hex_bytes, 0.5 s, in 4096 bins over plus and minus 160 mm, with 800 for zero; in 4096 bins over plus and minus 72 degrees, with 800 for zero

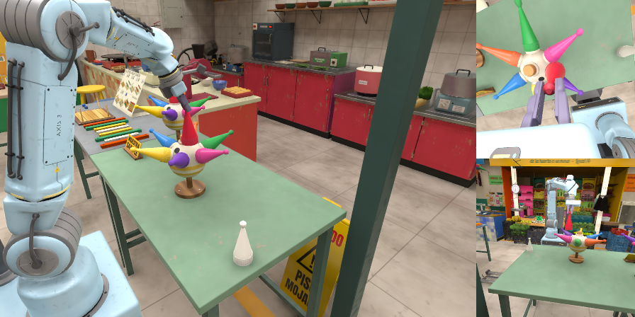R -159 241 853, 34 91 22, 53 1 -85, 17. Camera 1421, 0 44 90, 100 1 0

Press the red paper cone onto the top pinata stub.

90F4457F280F7CF760FFF
